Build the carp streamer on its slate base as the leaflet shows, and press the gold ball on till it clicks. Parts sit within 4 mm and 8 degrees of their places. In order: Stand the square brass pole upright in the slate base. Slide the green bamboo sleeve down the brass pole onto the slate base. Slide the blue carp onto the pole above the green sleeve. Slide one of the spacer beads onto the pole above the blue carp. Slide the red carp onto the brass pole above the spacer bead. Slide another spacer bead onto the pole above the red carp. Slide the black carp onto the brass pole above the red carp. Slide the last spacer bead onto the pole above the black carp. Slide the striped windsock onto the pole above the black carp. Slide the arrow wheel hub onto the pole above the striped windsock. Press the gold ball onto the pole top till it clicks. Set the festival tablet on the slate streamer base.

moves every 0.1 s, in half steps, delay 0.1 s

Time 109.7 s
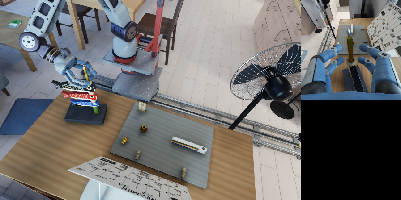C551 R444636390583549474470500405042t519471647i518529647m482528645r482472646e439548465

Rm500501501
Rm500501501r500499501
Rm500501501
R498498501t500501500i500499500m500500501r500501501
R484484505r500501500
R477466508501500502500m500499500
R506448498502500506500
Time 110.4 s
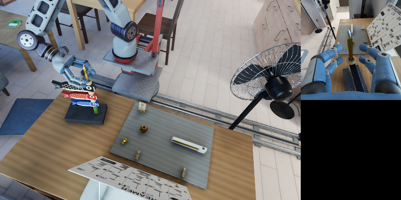C551 R442633391583549474470500405041t519472647i518529647m482529647r482472647e439548466

R547438484503500512500
R576438474505500516500
R589446471505500516500
R596460469505500516500
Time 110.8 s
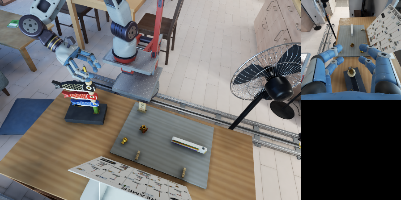C551 R456620386577558476470500405041t519472647i518528647m482528647r482472646e452541473

R599474465505502516500
R600492464505502516500
R601510465504500517500
R599528465504500517500
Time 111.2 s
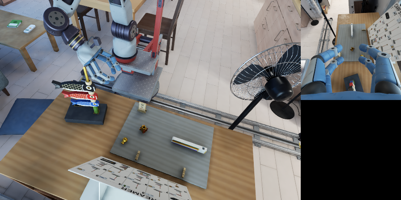C551 R478618379569569478469500405041t519472647i518528647m482528647r482472646e462539475

R595540467504502514500
R591550467503502512500
R588556467503500512500
R584562467503500512500
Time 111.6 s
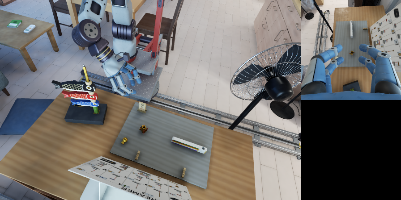C551 R496627373563575480469500405041t519472647i518528647m482528647r482472646e466540471

R583564470502500511500
R583564470504500509500
R583564470504502509500
R583564470502502511500
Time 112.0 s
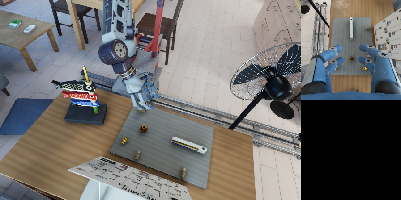C551 R516643365555582483469501405041t519472647i518528647m482528647r482472646e475545458

R583564470502500511500
R583564470502500511500
R583564470502500511500
R583564470502500511500
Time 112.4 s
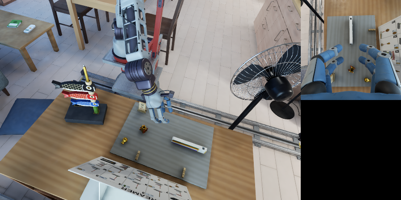C551 R534657359548586485469500405041t519472647i518528647m482528647r482472646e486553446

R584566472503502508500
R584564472503502508500
R583564470502500511500
R583564470502500511500
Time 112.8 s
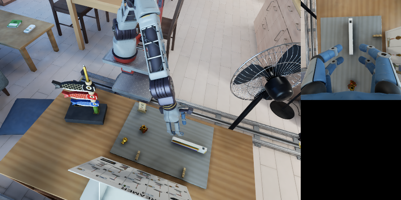C551 R552671352541590487468500405041t519472647i518528647m482528647r482472646e498565436

R580562472503500508500
R569552477502500506500
R553540482499500506500
R531524489499500503500
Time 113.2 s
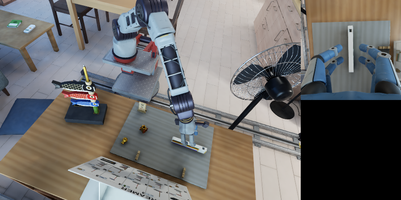C551 R566682348536592488469500405041t519472647i518528647m482528647r482472646e507575429

R514510496
R504502500
hold
hold
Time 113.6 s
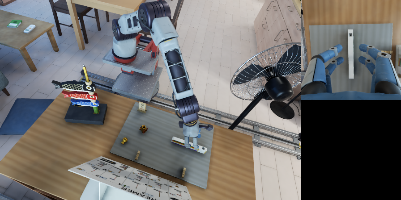C551 R569684347536593488469500405041t519472647i518528647m482528647r482472646e510579428

hold
R502520499t500503500i500498500m500498500r500501500
R504542500t500502500i500499500m500499500
R504550500t500507498i500490498m500491498r500509498
R504544500t500502500i500498500m500499500r500501500
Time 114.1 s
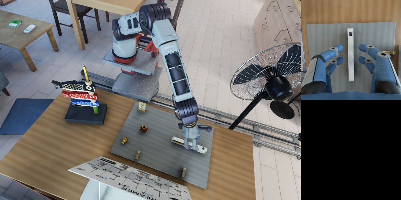C551 R570689347536593488468500405038t519474647i518527647m482527647r482472646e511582426

R503542498i500499500m500499500
R504536500i500501501m500501501r500499501
R502522499
R500506500
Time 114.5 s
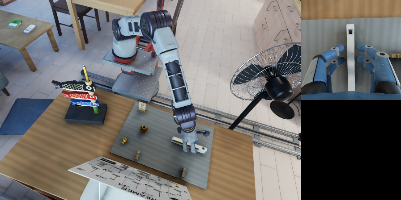C551 R571699347536593488469500405032t519476647i518524647m482525646r482475646e513587423

hold
hold
Rt500502500i500497500m500498500r500501500
Rt500506500i500494500m500495500r500505500
Rt500509500m500492500r500508500
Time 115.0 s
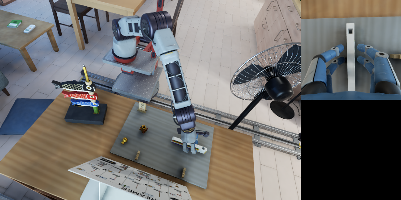C551 R571699347536593488468500405029t519477647i518522647m482524647r482476646e513587424

Rt500506500i500494500m500495500r500510500
Rt500506500i500494500m500495500r500505500
Rt500501500i500498500
Rt500506497i500491496m500491497r500507497
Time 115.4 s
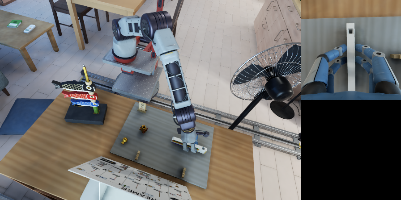C551 R571699347536593488468500405016t519484647i518517647m482517647r482484647e513587424

Rt500513494i500482491m500483492r500517492
Rt500516493i500478489m500479490r500521490
Rt500516492i500477489m500479490r500522489
Rt500518491i500475488m500477489r500524488
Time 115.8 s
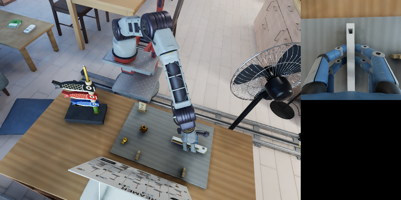C551 R571699347536593488468500405012t519486646i518514646m482514645r482486645e513587423

Rr500524488
Rt500519492i500473487m500475488r500525488
R500496500t500519491i500473486m500474487r500526487
R497474499
R491450501i500473487m500475488r500525488
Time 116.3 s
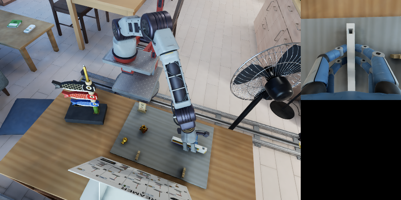C551 R571698347536593488468500405012t519487646i518515646m482514645r482486645e513586424

R469434503
R444428505
R422430508500498500500t500518491i500474487m500476488r500524488
R408438509500496500500
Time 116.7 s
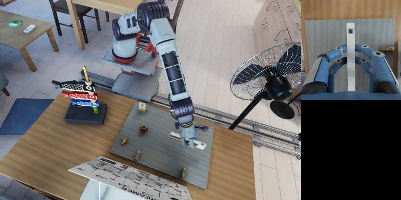C551 R562683347536592488469500405012t519487646i518515646m482514645r482486645e505574429

R403440508501496502500
R401440509501496502500
R401442509503496501500
R403440508503496501500
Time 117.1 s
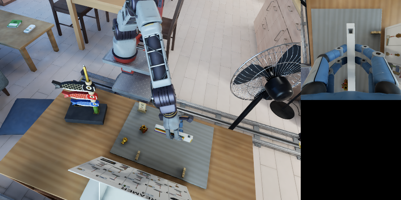C551 R540670349536593489471500404012t519487646i518515646m482514645r482486645e492564435

R404440510500496500500
R402440511500496500500
R401442509501496502500
R402442511501496502500
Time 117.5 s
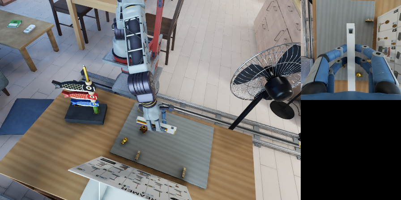C551 R522659351537592490474500403012t519487646i518515646m482514645r482486645e484558440

R403442515501496502500
R402442518501496502500
R402442518503494501500
R403442520502494499500
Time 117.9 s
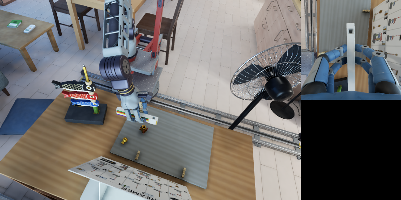C551 R500646354537593491477500403012t519487646i518515646m482514645r482486645e474552447

R405444523500494500500
R405444526501494502500
R404446529501494502500
R404444531501492502500
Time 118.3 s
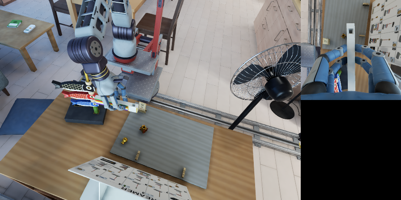C551 R479634359537593493481500402012t519487646i518515646m482514645r482486645e466548453

R406446535503492501500
R407448537503492501500
R407448541501492502500
R408448545501490502500
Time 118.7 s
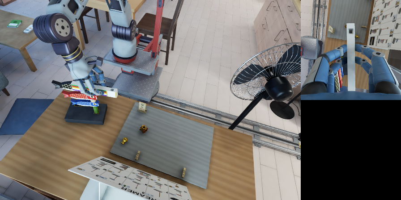C551 R458622367537593496487501401012t519487646i518515646m482514645r482486645e459546459

R410450549502490499500
R413454547502490499500
R426460543501492502500
R444468534501492502500
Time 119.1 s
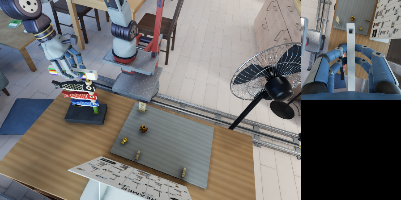C551 R438611377538593499494501400012t519487646i518515646m482514645r482486645e453544464

R467482519
R485494507
hold
hold
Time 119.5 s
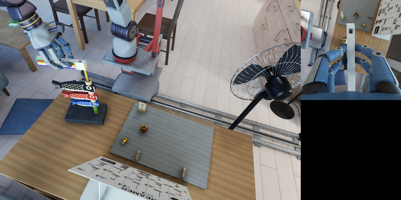C551 R430606382537593500498501400012t519487646i518515646m482514645r482486645e450544466

R500500500
hold
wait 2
R499504517
R498508534
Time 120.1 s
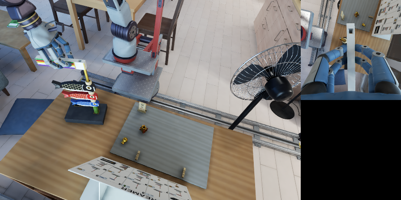C551 R430607384537593501498502400012t519487646i518515646m482514645r482486645e451544467

R497510543499500503500
R496516538
R497518525
R498524511
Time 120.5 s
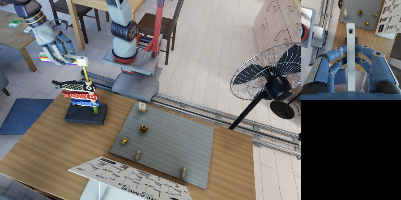C551 R429609391536593500498501400012t519487646i518515646m482514645r482486645e453541472

R500526504
R501528502501500502500
R502536499
R502544499
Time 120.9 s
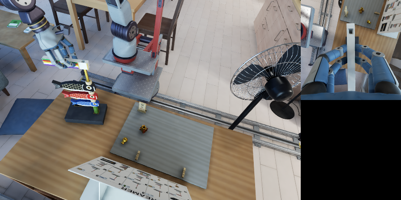C551 R429617392535594501498502400012t519487646i518515646m482514645r482486645e453541472

R502554499499500503500
R502558499
R500550500
R500538500
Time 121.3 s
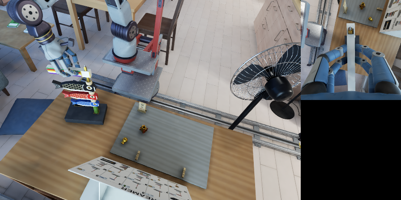C551 R429628391535594500498501400012t519487646i518515646m482514645r482486645e452542470

R500526500499500498500
R500520500
R498512501
hold
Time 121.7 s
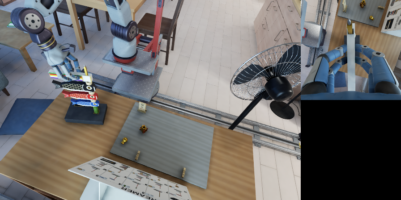C551 R429633391536593500498501400012t519487646i518515646m482514645r482486645e451543469

R500500500
hold
Rt500514494i500480491m500481492r500518492
Rt500505498i500493498m500493498r500506498
Rt500499500i500500501m500501500r500499500
Ri500501500
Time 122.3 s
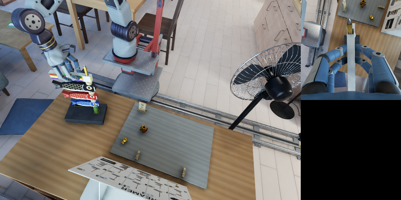C551 R429633391536593500498501400013t519486646i518515646m482515646r482485646e451543469

hold
Rt500500499i500500499m500500499r500500499
Rt500497500i500502500m500502500r500498500
Rt500492500i500506500m500507500r500493500
